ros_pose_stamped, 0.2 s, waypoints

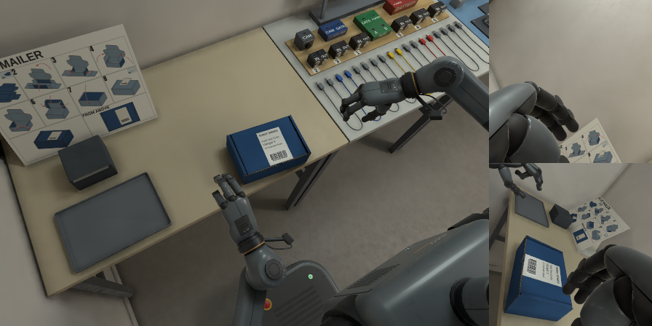R 463 -235 1067, 11 17 -98, 51 83 20, 42, tips 17 18 124, 26 76 125, 6 76 125, -13 40 67. L 457 172 1033, 88 2 -47, -47 -2 -88, 41, tips 17 -18 123, 26 -75 125, 6 -76 124, -13 -40 67. Base. Camera 213 315 1791, 34 -26 -90, -49 -87 7
right_pose: {position: {x: 0.4627, y: -0.2348, z: 1.0668}, orientation: {x: 0.271, y: 0.957, z: 0.097, w: 0.028}}
right_gripper: {position: 0.0418}
right_thumb: {thumb_x: 0.0169, thumb_y: 0.0176, thumb_z: 0.1236}
right_index: {index_x: 0.0262, index_y: 0.0758, index_z: 0.1248}
right_middle: {middle_x: 0.0056, middle_y: 0.0760, middle_z: 0.1248}
right_ring: {ring_x: -0.0131, ring_y: 0.0402, ring_z: 0.0670}
left_pose: {position: {x: 0.4571, y: 0.1717, z: 1.0329}, orientation: {x: -0.615, y: 0.599, z: -0.360, w: 0.365}}
left_gripper: {position: 0.0411}
left_thumb: {thumb_x: 0.0166, thumb_y: -0.0180, thumb_z: 0.1233}
left_index: {index_x: 0.0261, index_y: -0.0754, index_z: 0.1246}
left_middle: {middle_x: 0.0056, middle_y: -0.0759, middle_z: 0.1244}
left_ring: {ring_x: -0.0131, ring_y: -0.0405, ring_z: 0.0666}
base: {forward: 0.0000, left: 0.0000, turn_left: 0.000}

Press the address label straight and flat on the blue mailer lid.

finished: true
